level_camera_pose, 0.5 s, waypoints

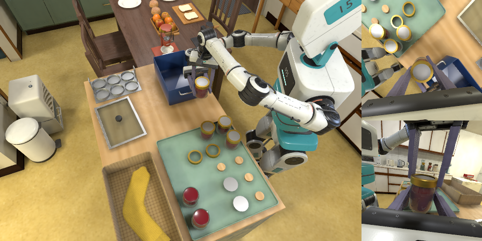R 113 886 799, 21 8 -97, -98 0 -21, 71. L 110 833 813, 1 100 0, -98 1 22, 73. Base. Camera 1068, 0 82 57, 100 0 0
R528721450521508403402500479071 L527708453501600500402501522073 B500500500

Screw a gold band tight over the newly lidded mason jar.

R528721450521508403402500479061 L527708454500600500472500596068
